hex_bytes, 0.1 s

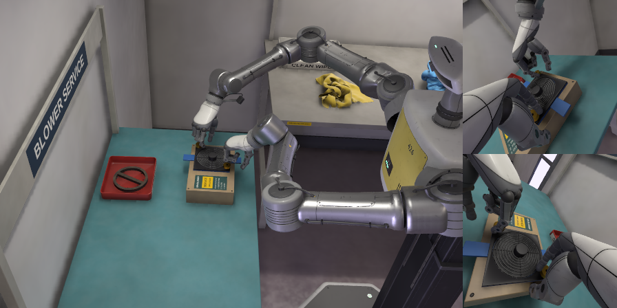R -25 1070 1298, 1 100 0, -57 0 -82, 15, tips 15 26 134, 18 68 134, 7 47 80, -11 43 71. L 84 1067 1189, 0 100 0, 91 0 -42, 19, tips 15 -27 134, 17 -77 136, 7 -47 80, -11 -44 71. Base. Camera 1162, 4 65 76, 100 -6 0

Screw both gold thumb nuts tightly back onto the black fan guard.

7C381280280D7F17BBCD78008008007F881F8098008008008008008007D88397F88077FD7BBD9980080080080680C7FF800800800800800800800800800
